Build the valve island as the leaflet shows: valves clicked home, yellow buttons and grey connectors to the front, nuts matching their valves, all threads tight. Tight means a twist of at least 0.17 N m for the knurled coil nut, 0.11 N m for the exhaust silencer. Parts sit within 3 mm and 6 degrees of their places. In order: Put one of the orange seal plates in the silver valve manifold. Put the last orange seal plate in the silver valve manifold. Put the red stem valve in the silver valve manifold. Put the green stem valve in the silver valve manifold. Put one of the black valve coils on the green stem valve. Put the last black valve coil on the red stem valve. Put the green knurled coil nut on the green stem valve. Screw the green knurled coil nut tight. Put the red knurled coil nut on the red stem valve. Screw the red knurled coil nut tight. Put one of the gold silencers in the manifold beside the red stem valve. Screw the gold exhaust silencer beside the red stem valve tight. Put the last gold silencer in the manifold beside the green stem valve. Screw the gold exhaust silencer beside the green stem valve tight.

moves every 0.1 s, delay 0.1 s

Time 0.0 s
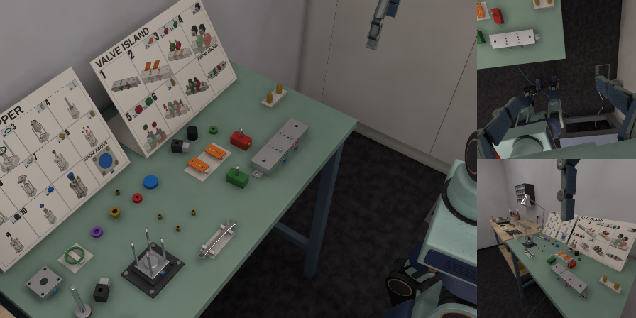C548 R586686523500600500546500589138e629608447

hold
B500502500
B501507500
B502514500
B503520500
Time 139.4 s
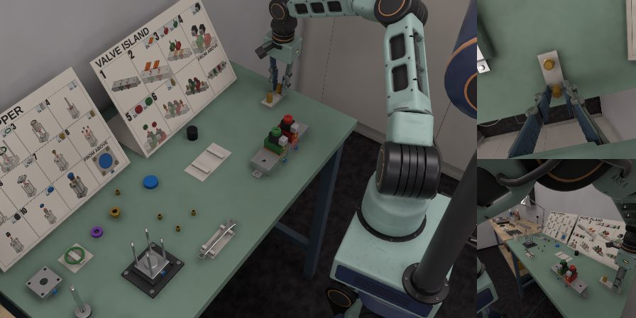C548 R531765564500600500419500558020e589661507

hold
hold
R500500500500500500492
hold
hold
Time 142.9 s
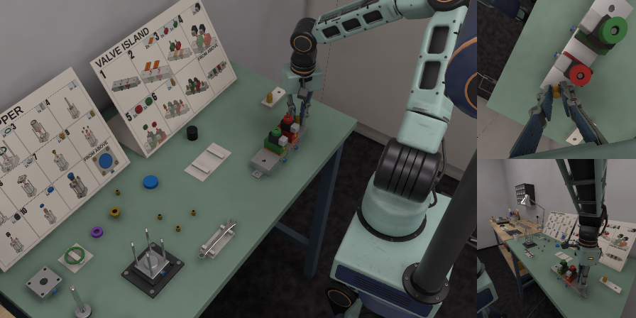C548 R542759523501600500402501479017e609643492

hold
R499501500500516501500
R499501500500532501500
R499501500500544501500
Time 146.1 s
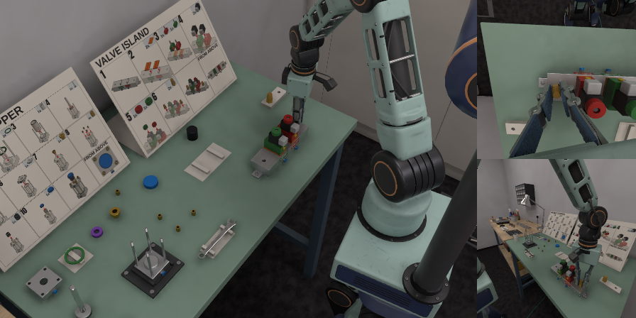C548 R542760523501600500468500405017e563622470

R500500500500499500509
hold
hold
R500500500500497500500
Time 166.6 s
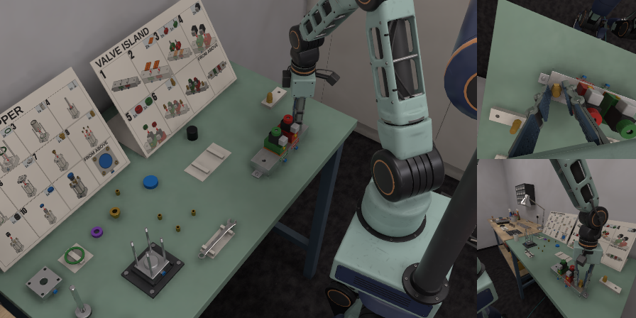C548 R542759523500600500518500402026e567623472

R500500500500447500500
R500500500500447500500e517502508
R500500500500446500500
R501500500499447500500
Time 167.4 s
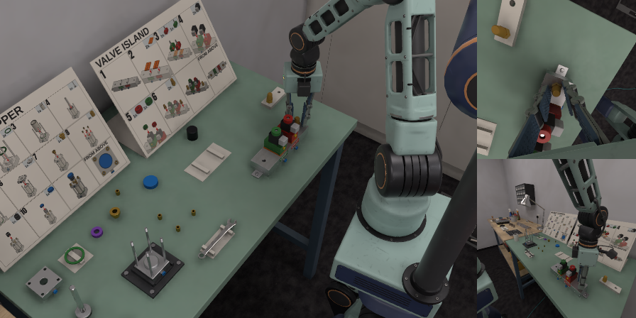C548 R541759523500600500597500524026e581625478

R501500501500447500500
R500500500500446500500
R500500500500446500500e519508509
R500501500500447500500
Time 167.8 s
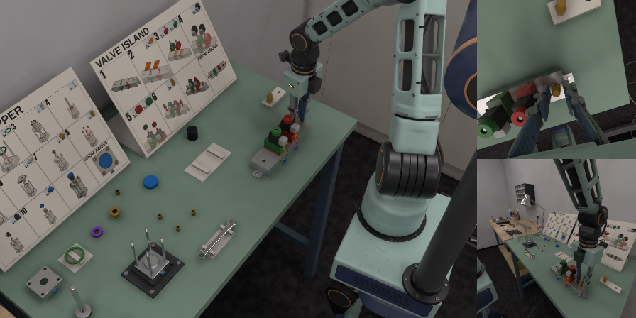C548 R542759523500600500549500587026e589627481

R500501501500448500500
R499501500500446500500e519512510
R500501500500448500500
R500501500500455500500
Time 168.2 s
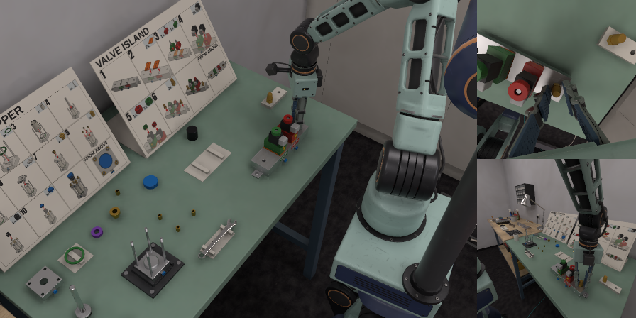C548 R541759523500600500480500598026e595631484

R500501500500464500486
R500501500500479500500
hold
hold
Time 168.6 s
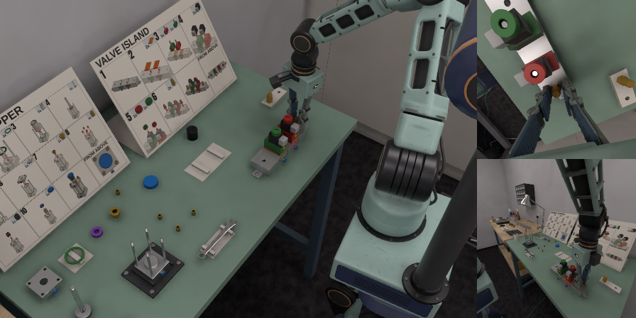C548 R542760523500600500433500574018e600634487

hold
R500500500500500500492
R500500500500503500500
R500500500500515500500
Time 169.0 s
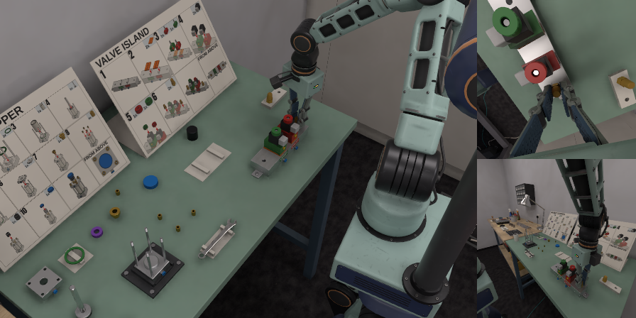C548 R542760523500600500433500574017e600634487

R500500500500528500504e492495497
R500500500500541500500
R500500500500550500500
R500500500500553500500
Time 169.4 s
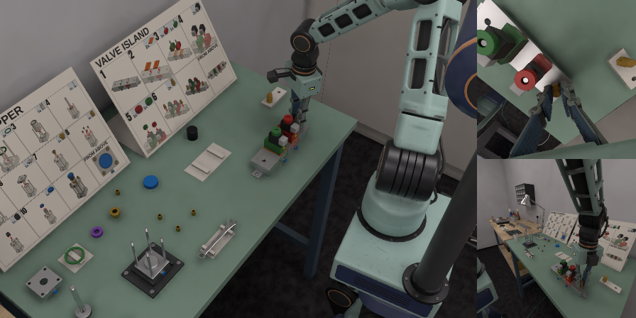C548 R542760523500600500467500594017e596632485

R500500500500553500500e483492492
R500500500500554500500
R500500500500554500500
R500500500500553500500
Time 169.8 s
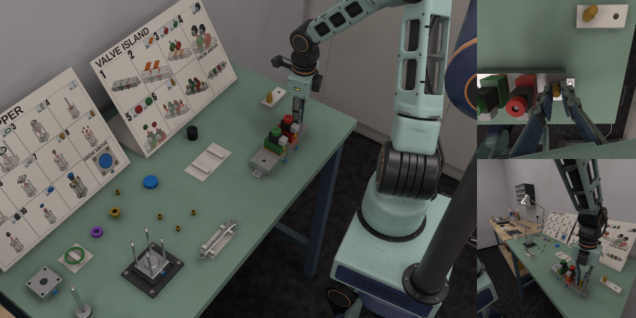C548 R542760523500600500554500584017e586627480

R500500500500553500500e484495494
R500500500500554500500
R500500500500554500500
R500500500500554500500
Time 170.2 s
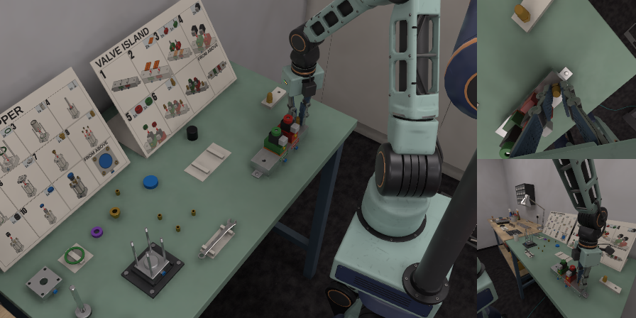C548 R542760523500600500598500517017e578624477

R500500500500553500500
R500500500500553500500e487498494
R501500500500554500500
R501500500500554500500
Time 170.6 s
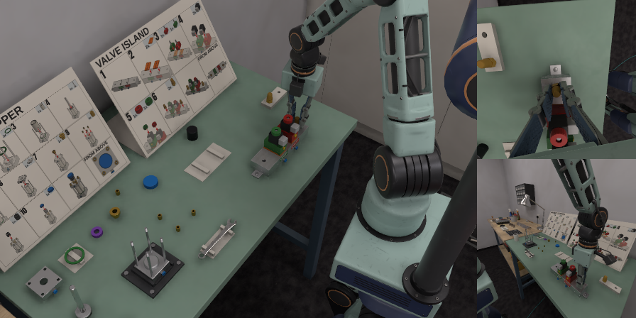C548 R541760523500600500580500440017e572623474

R501500500500553500500
R501500500500553500500
R501500500500553500500e487499495
R501500500500545499500
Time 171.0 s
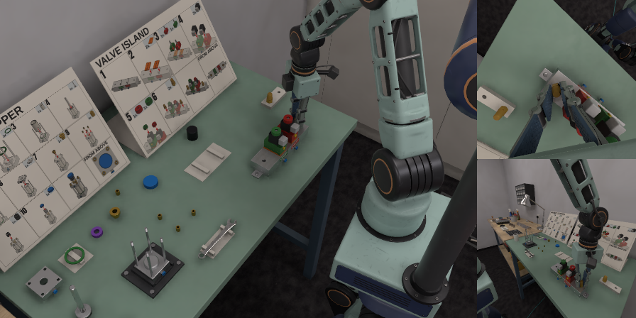C548 R541760523500600500522500402017e567623472

R501500500500535499500
R501500500500527500500
R501500500500520500500
R501500500500511500500
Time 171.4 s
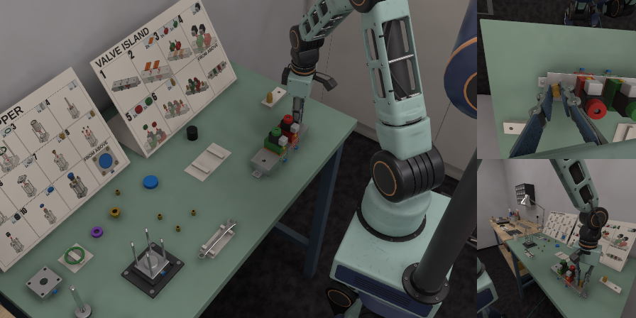C548 R542760523500600500464500407018e562623470

hold
R500500500
hold
R500500500500501499514
R500500500500501499508
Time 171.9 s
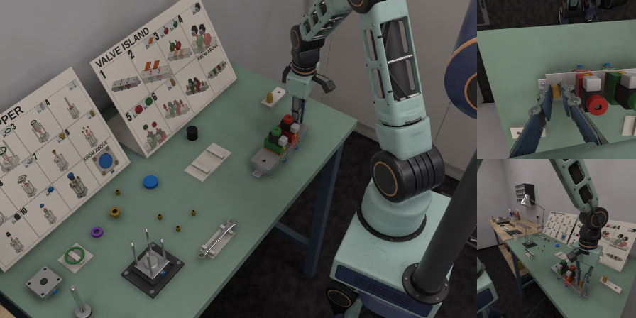C548 R542760523500600499458499409018e562623470

hold
hold
hold
hold
R500494500
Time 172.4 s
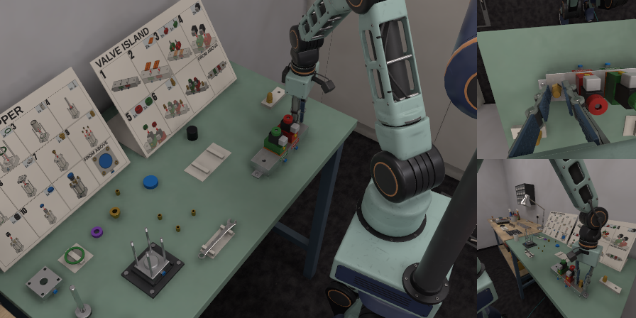C548 R542760523501600499458500409026e561623470

R500486500
R500473500
R500463501500498500504
R497461506500488500500
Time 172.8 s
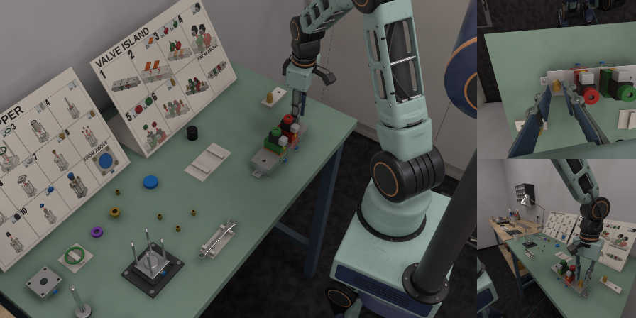C548 R542751523500600500458500409026e563620466

R493468512500476500500e511495494
R489483519500462500500e507503509
R486498524499453500500e502510521
R485507524499449499500e500514526
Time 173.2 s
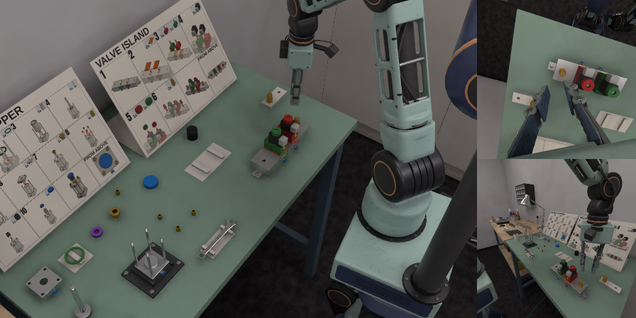C548 R537740530500600500510500401030e567619466

R486509524500448500500
R487508522500448501500
R488509522500447500504
R487510522501448500500
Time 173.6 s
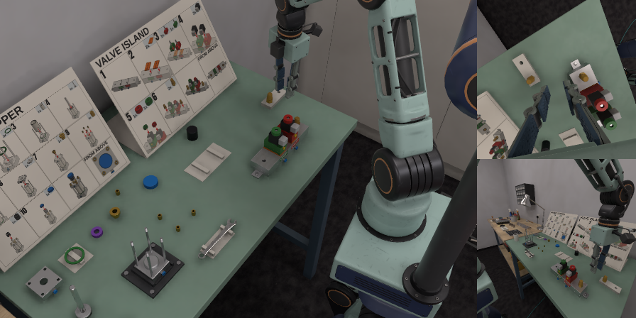C548 R532744539500600499572499430030e567624474

R487511521501448500500
R488512521500450500500e507521525
R488513521500452501500
R491513517500461501500
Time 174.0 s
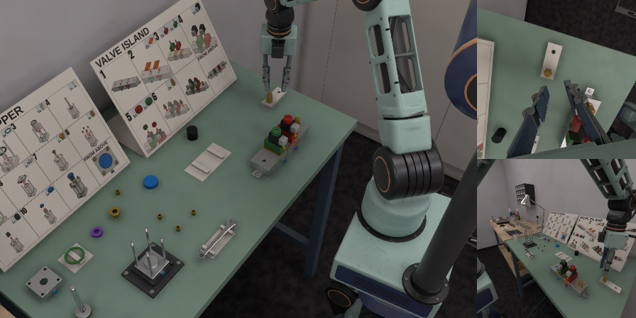C548 R526749548501600499600499500034e568633485

R493511512501470500503
R495509506501481500500
R498507503500490500495
R500504501
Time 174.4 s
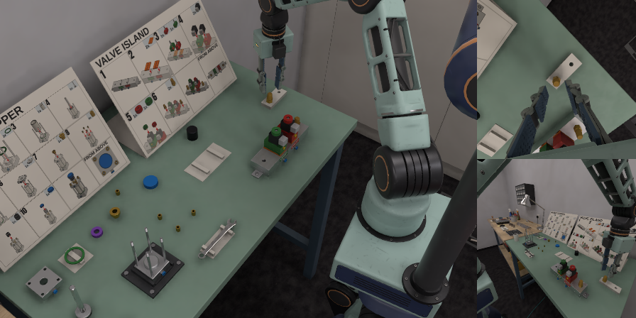C548 R523754553501600500592500540036e569640492

R500503500
hold
hold
hold
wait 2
